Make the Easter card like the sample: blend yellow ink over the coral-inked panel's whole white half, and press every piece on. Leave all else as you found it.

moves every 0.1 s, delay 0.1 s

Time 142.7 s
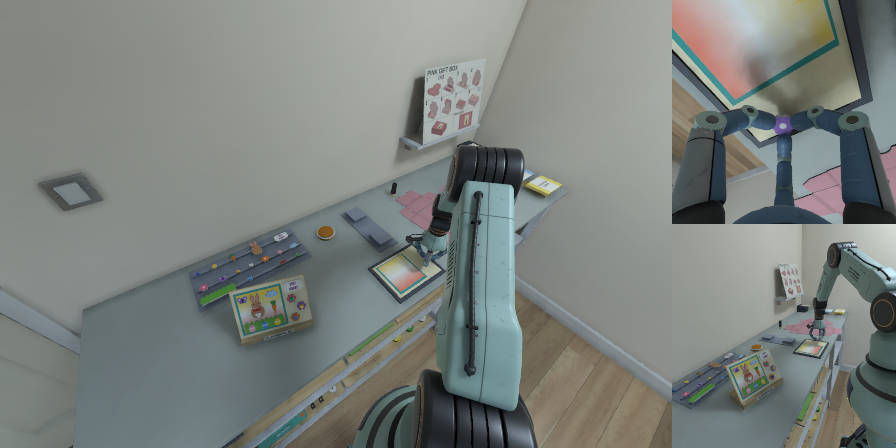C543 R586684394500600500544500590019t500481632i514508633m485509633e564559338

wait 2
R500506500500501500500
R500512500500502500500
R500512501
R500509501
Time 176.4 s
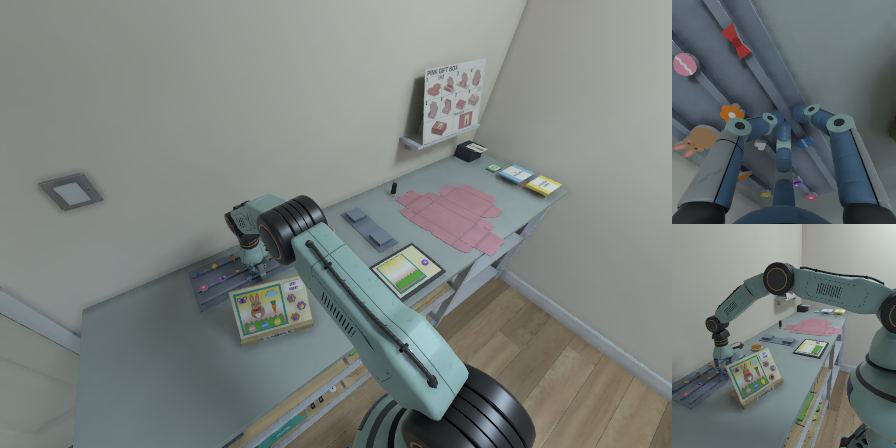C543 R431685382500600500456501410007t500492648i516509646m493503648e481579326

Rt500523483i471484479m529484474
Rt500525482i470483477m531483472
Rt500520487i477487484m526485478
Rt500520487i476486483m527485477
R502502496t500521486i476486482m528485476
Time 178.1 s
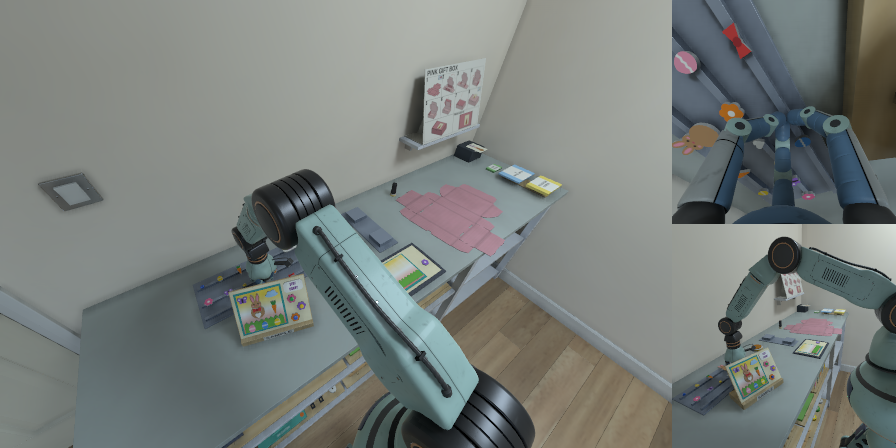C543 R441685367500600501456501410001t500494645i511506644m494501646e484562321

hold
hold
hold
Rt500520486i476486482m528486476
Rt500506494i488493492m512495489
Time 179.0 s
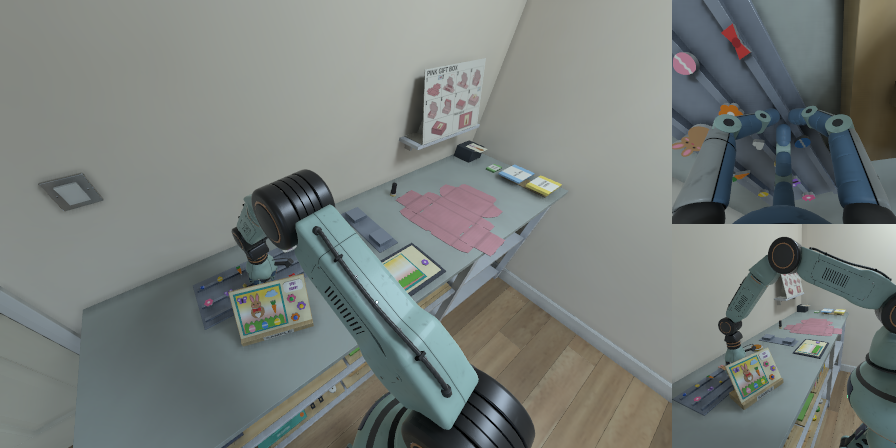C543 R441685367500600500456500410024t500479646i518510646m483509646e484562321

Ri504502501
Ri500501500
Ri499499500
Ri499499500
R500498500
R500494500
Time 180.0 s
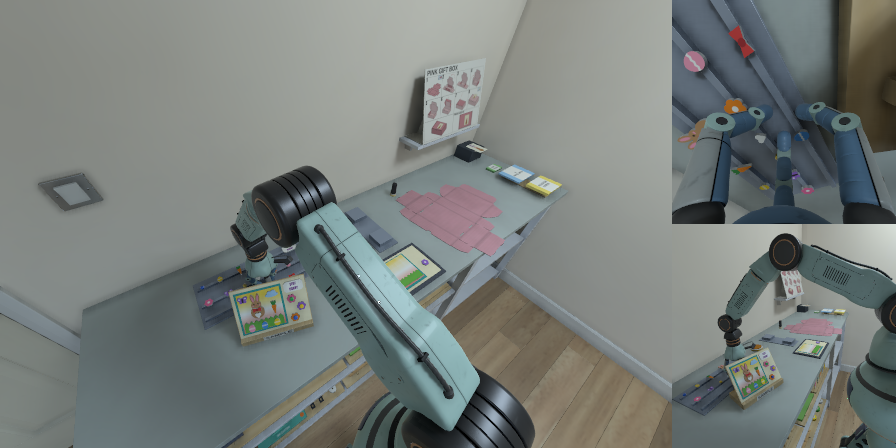C543 R441680367500600501456501410032t500477647i521512647m479512647e485558319

R507484523500508500500
R513493540500514500500
R517499552500517500500
R518501557500519500500
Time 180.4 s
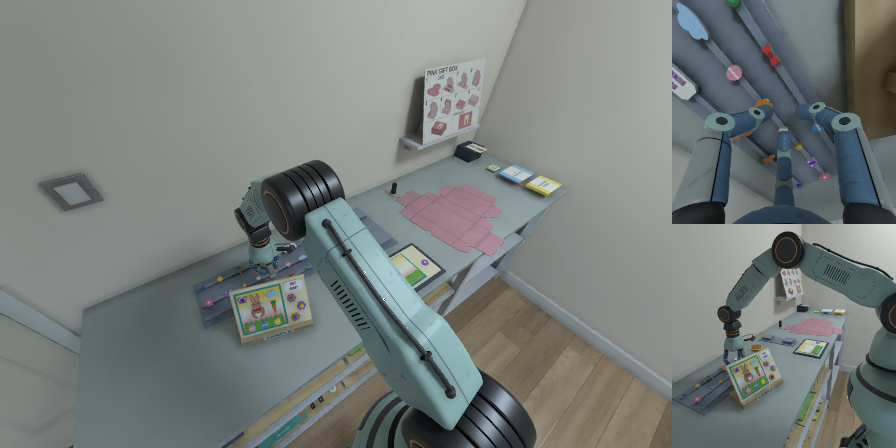C543 R446674383500600500440500420032t500477647i521512647m479512647e490563326

R518501557500519500500
R517501555501519501500
R514500547501516501500
R510500536501512500500
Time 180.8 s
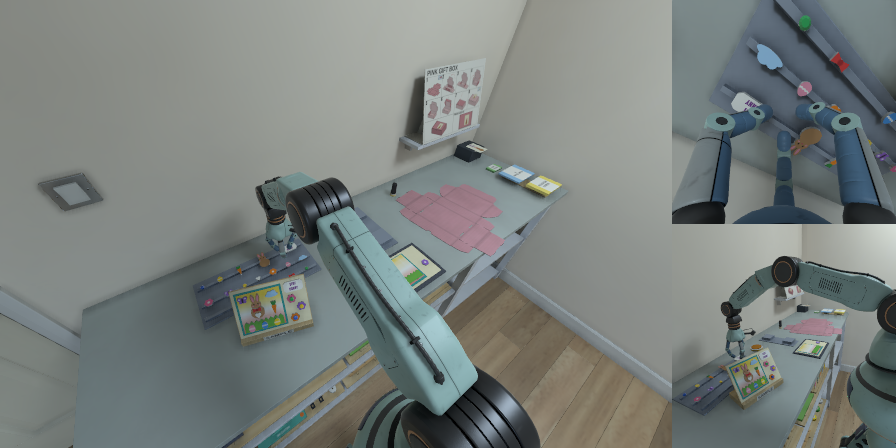C543 R454675406500600500420499440032t500477647i521512647m479512647e495580336

R506500522501508500500
R502500509
hold
R500500500
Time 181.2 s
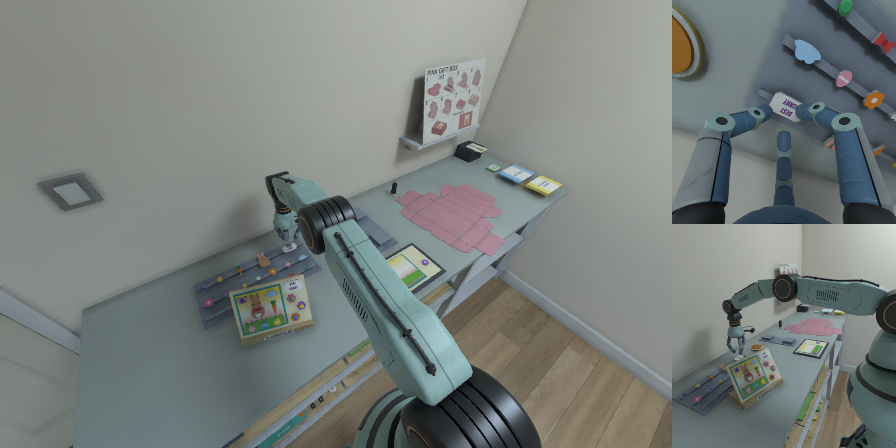C543 R455675412500600500416500446032t500477647i521512647m479512647e496588339

hold
Rt500497501i502502501m498501501
Rt500483504i514509504m486508504
Rt500462505i532519505m468518505
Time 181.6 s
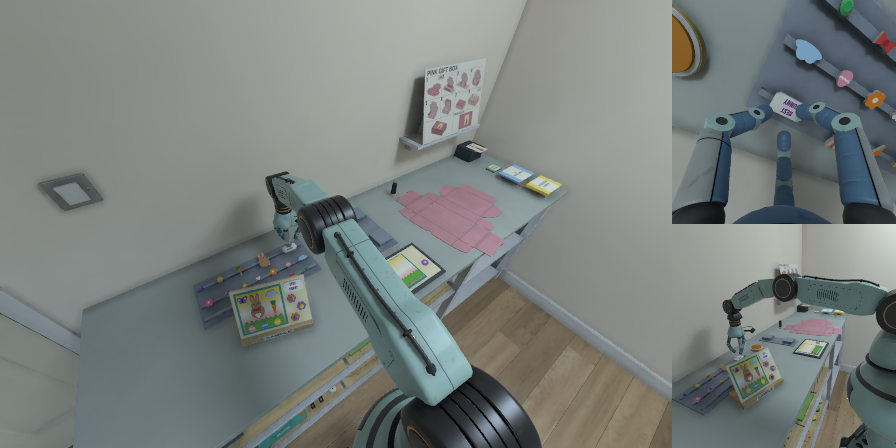C543 R455675412500600501416500446035t500475648i522513647m478513647e496587339

Rt500452500i543525500m460523501
Rt500460496i537521496m463521496
Rt500476494
Rm488507496
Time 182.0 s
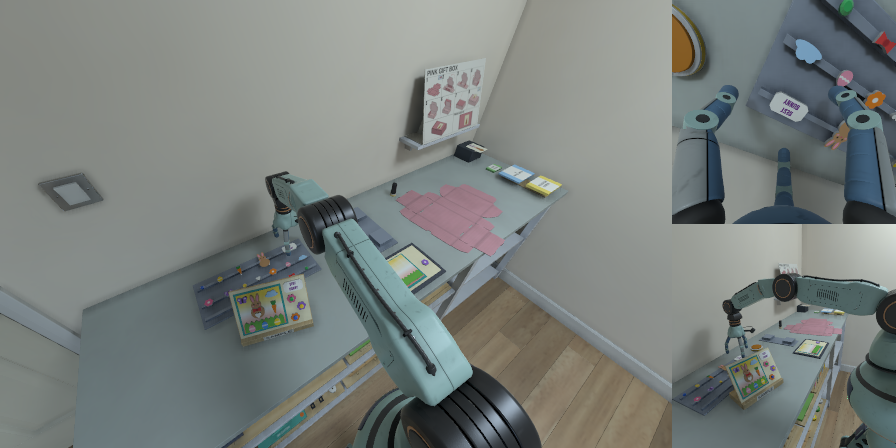C543 R455675412500600501416500445139t500422648i567539648m433538648e496587339

hold
hold
R500509500t500508501i494496500m507496500
R500517500t500515500i490494499m510494500
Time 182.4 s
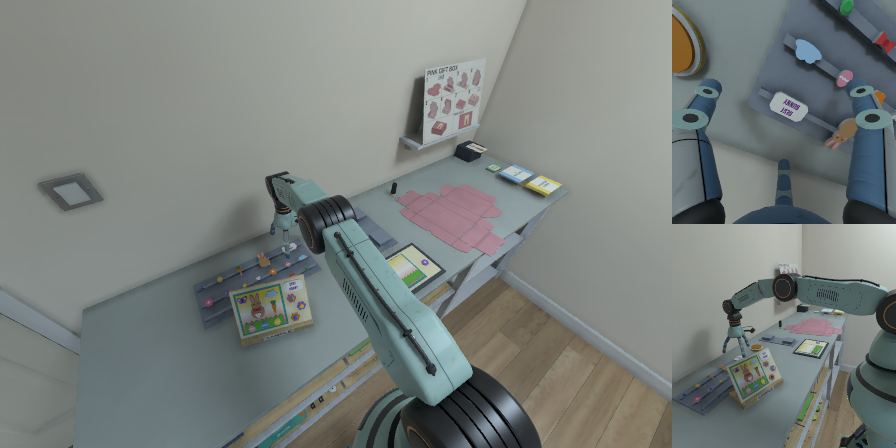C543 R455675412499600501416500445142t500418646i570541647m429541647e496588339

R500513500t500513500m510495500
Rt500508499i492496499m509495499
R500500500t500505500i490495500m509495500
Rt500504500i490494500m509494500
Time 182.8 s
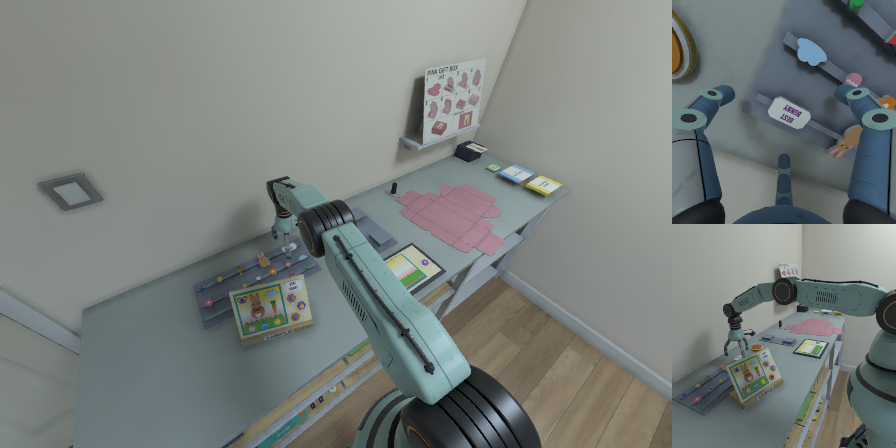C543 R455679412500600501416500445118t500433647i558534647m442533647e496591339

Rt500505500i490494500m510494500
Rt500506500i490494500m510494500
Rt500507500i490494500m510495500
Rt500508500i490494499m510494499
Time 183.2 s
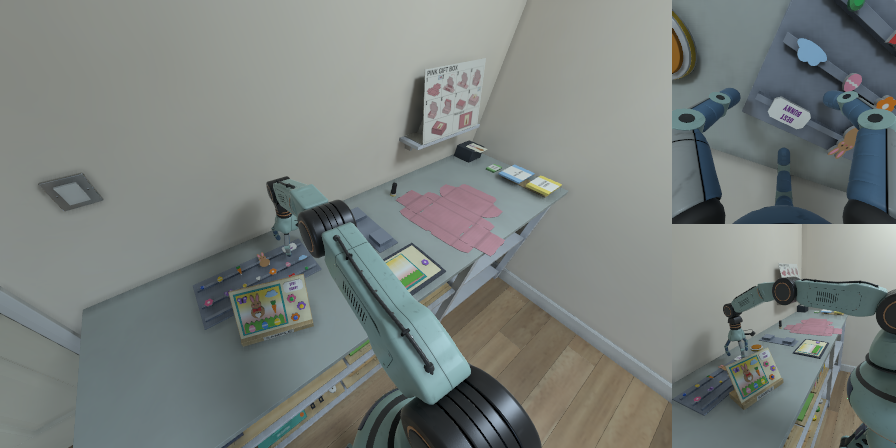C543 R455679412500600501416500445095t500440647i546527647m454527647e496591339

Rt500508500i490494495m510494495
Rt500509500i490494491m510494491
Rt500509500i489494487m511494487
Rt500511495i496498494m504498494
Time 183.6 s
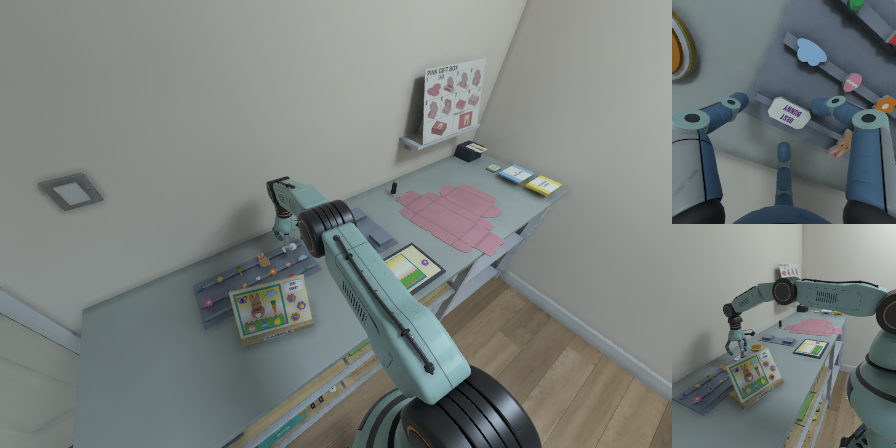C543 R455679412500600501416500445068t500450647i533519640m467519640e496591339

Rt500512491i496498494m504498494
Rt500512488
Rt500510493i497498498m503498498
Rt500508500i491495496m509495496
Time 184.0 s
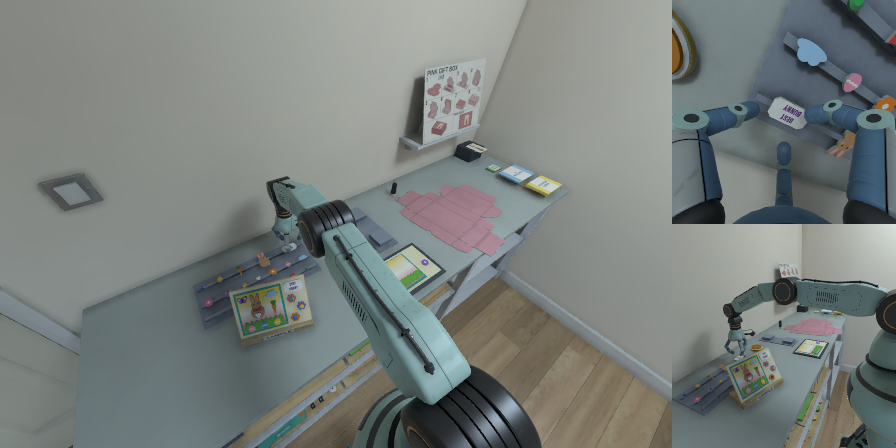C543 R455679412500600501416500445050t500465637i527516633m472516633e496591339

Rt500499500i501500500m500500499
Rt500500497i501500500m500500499
R500506500t500498496i504502501m496502501
R501514500t500500497
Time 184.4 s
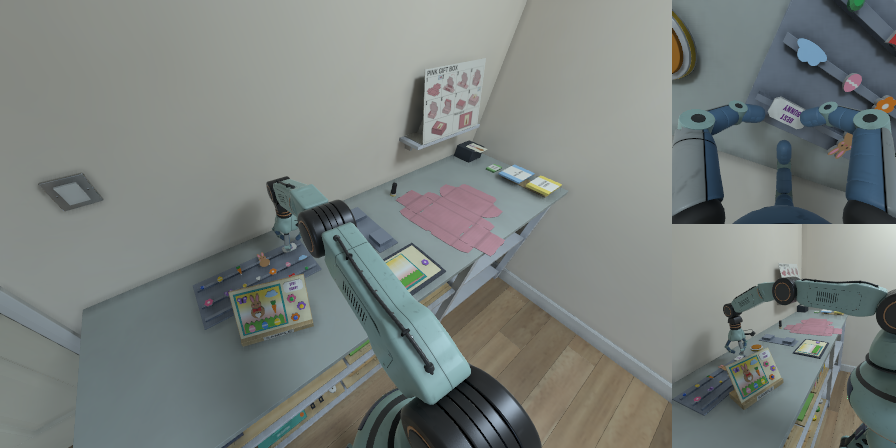C543 R455680412499600501416500445045t500468634i526515632m474515631e496591339

R501518500499501499500i501501501m498501501
R500515500
R500511499500500500500
hold
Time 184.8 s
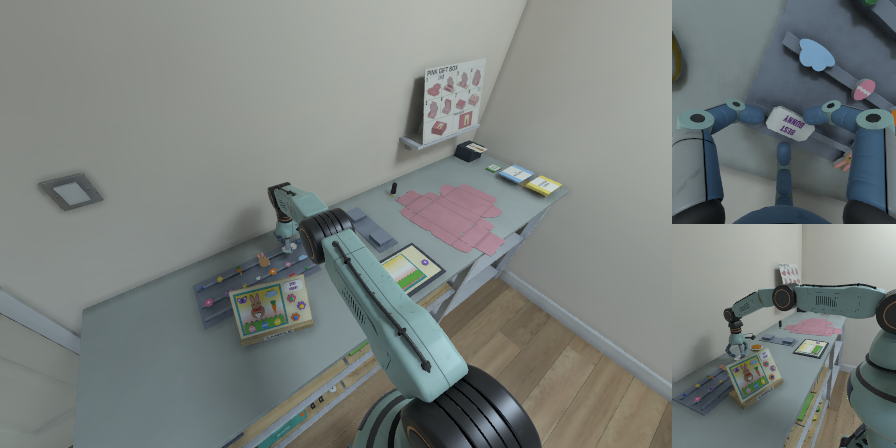C543 R456686412500600500416500446047t500468633i527516633m473516632e496597339

hold
Rt500501500i499499500m501500500
Rt500504500i495497500m504498500
hold
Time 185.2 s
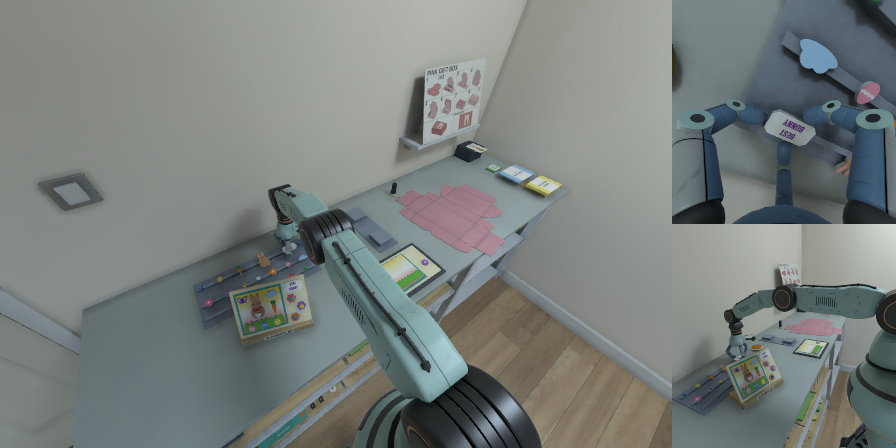C543 R456687412500600500416500446045t500469633i526515633m474515632e496597339

Ri495497500m504498500
Rt500506500i495497500m504498500
Ri495497500m504498500
Rt500505500i499500500m499500500
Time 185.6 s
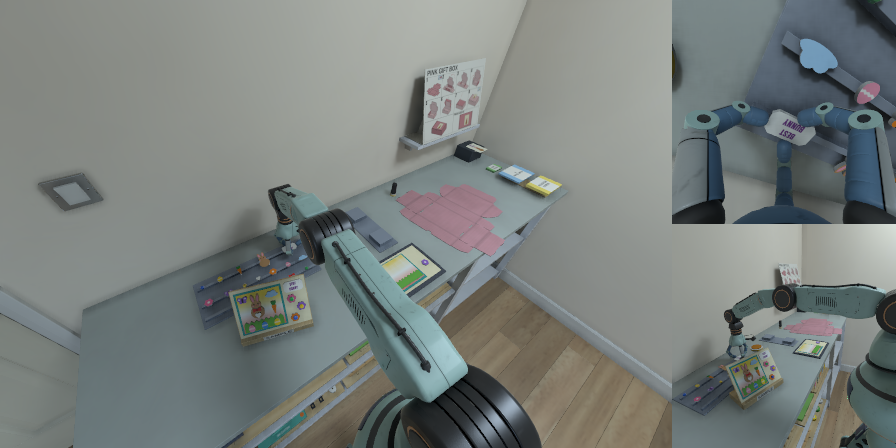C543 R456687412500600500416500446035t500475633i522512634m477513633e496597339

Rt500499499i497499498m502499499
Rt500501498i494497496m505497497
Rm506497497
Rt500502499m505497498
Rm505498498
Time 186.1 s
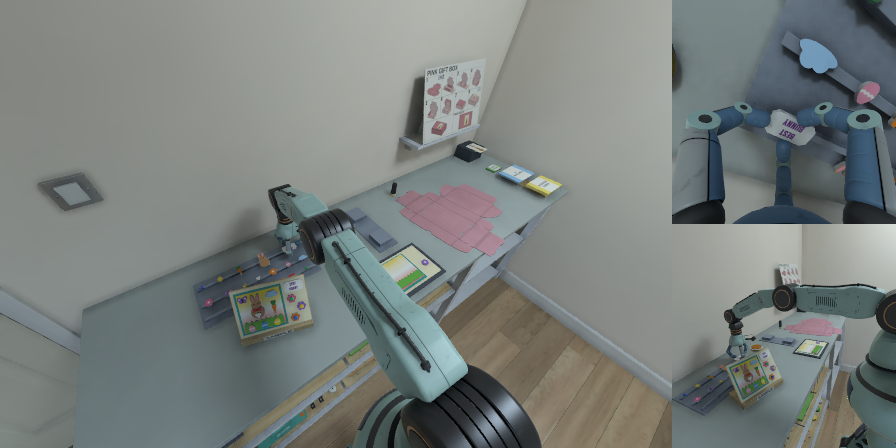C543 R456687412500600500416500446034t500475632i522511633m477513632e496597339

R500499501
R500496501
R500494500t500501500i495499498
R506491499m504499498
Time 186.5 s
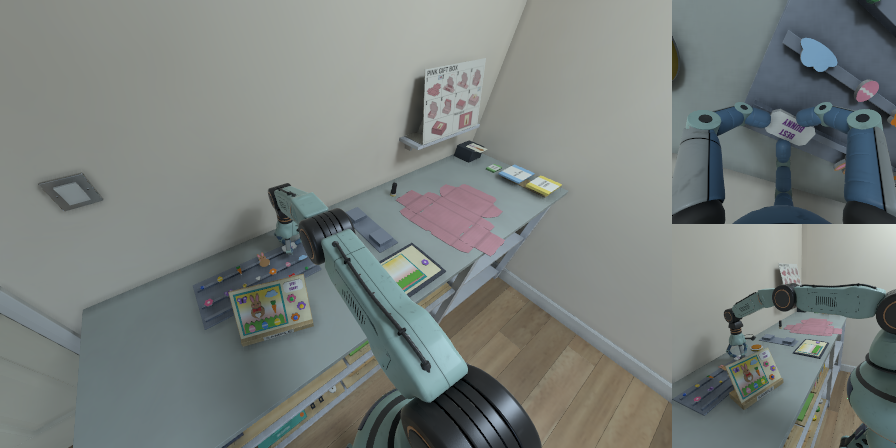C543 R456685412500600500416500446034t500475632i521511633m477512632e496596339

R515487499
R531488499
R549494498
R560498498
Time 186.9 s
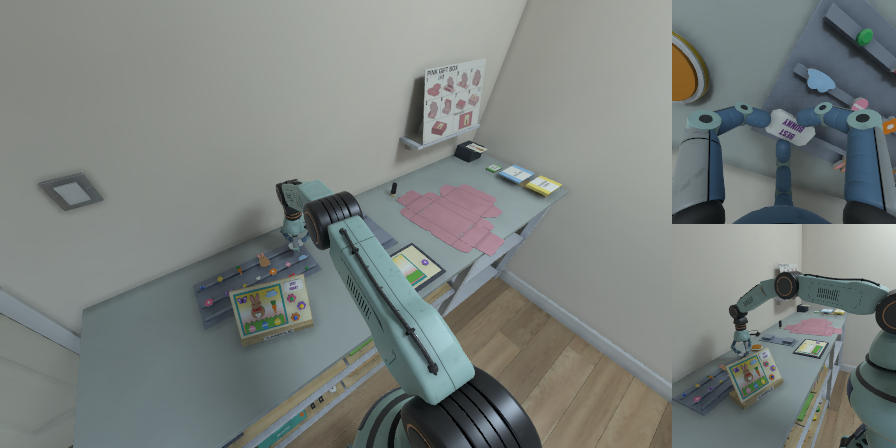C543 R469681411500600500416500446034t500475632i521511633m477512632e502581340

R563499498m505499498
R564499498t500501499
R563500498i494499497
R562500497m506499497
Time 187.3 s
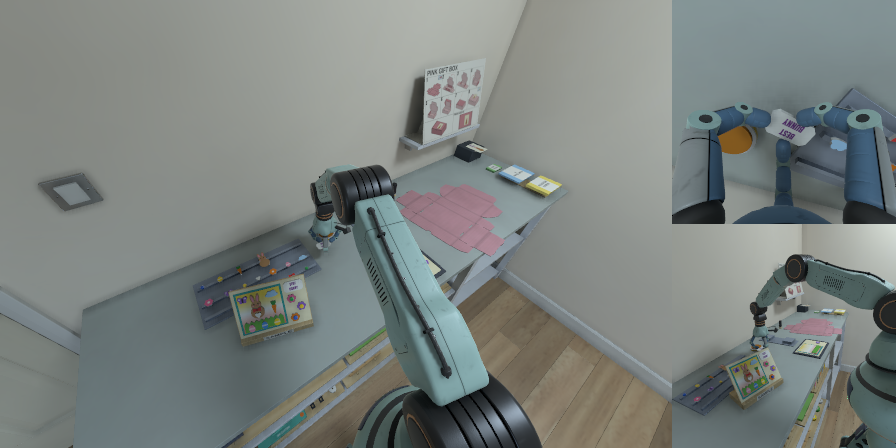C543 R497681410500600500416500446034t500476632i521511633m477512632e516569342

R563500497
R562500498500499499500
R563500498i495499498m505499498
R562500498
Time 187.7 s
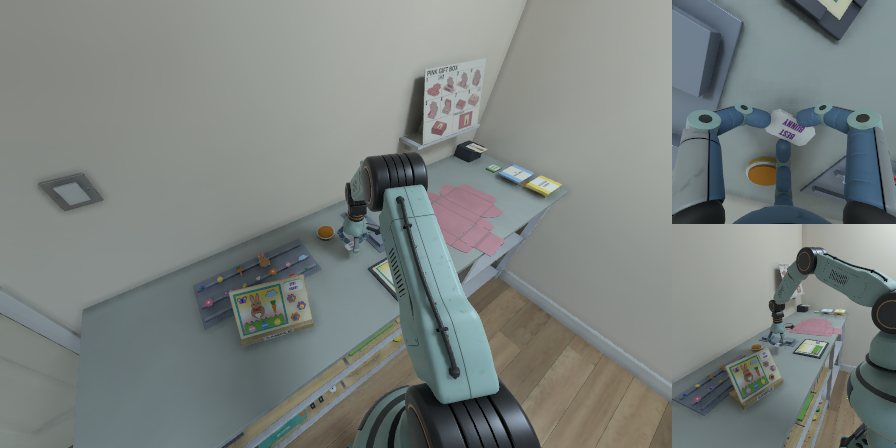C543 R528681409500600500416500445034t500476632i521511633m477512632e530563342

R562499498t500500501
R563499498
R563500498499500500500
R562501498t500500499i496499498m503499499
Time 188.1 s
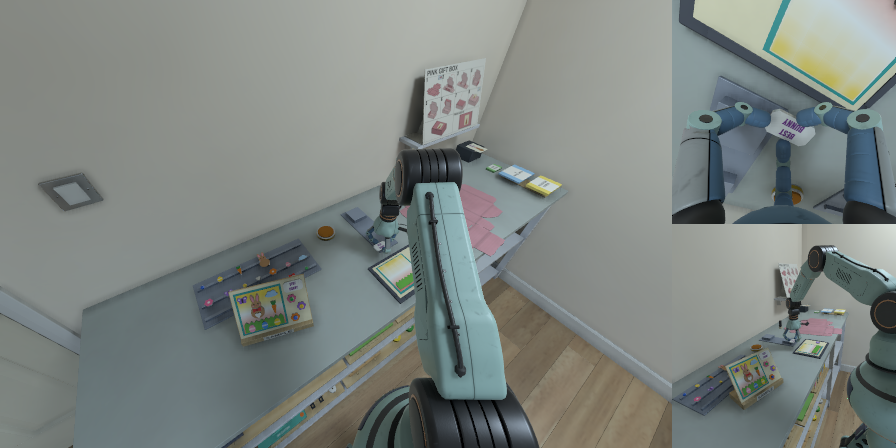C543 R556681408500600500416500445034t500475633i521511633m477512632e545562342

R560501498
R550503499
R533507499
R518507499
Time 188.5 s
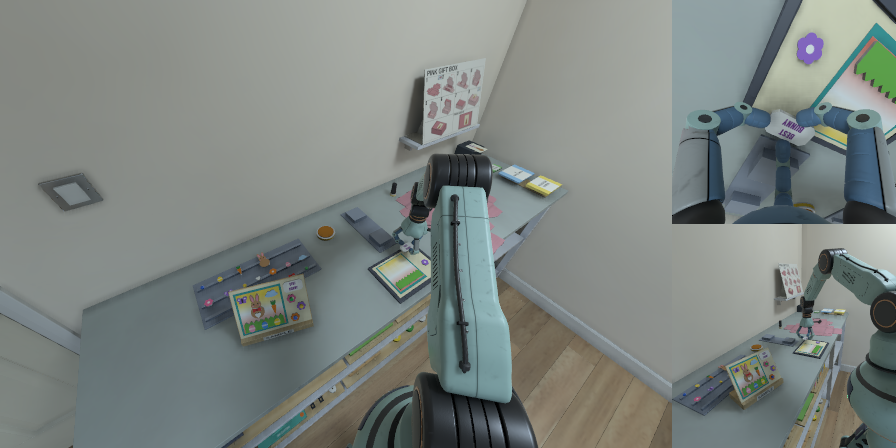C543 R574683408500600500416500445034t500475632i521511633m476512633e557566342

hold
R501501500
hold
hold
hold
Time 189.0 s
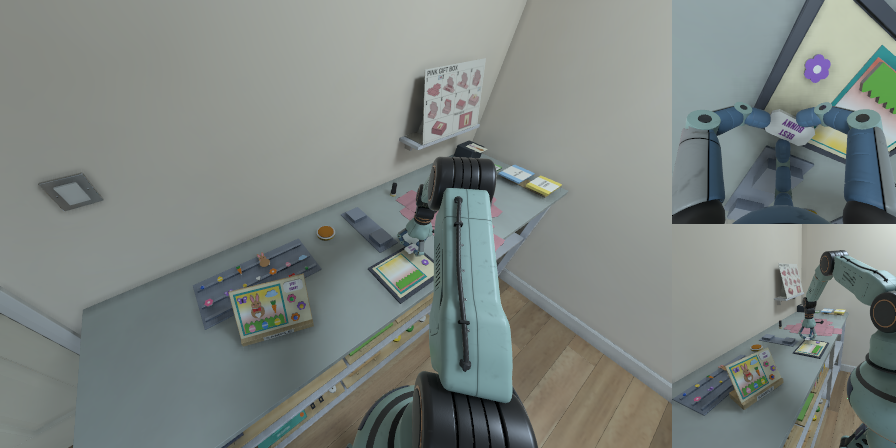C543 R576684408500600500416500445034t500475632i521511633m476512633e558566343

hold
R499506499500499500500
R499512499501498500500
R499513500
R500509500
